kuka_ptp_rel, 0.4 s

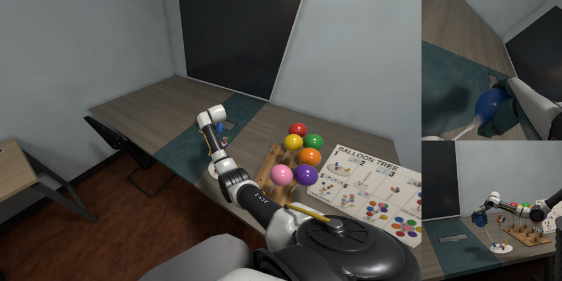R joints 43 5 68 -9 -69 0, 663 -329 219, 6 -23 -97, 99 -10 9, 82, tips 15 -1 125, 21 97 126, 4 96 126, -12 94 122, -28 93 107. Torso joints 394. Base. Camera 75 -38 750, 65 -30 -69, -42 -91 0

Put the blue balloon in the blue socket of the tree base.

PTP_REL {A1 -1.88, A2 -0.10, A3 1.38, A4 -0.15, A5 0.46, A6 0.30}
GRIP(79.1)
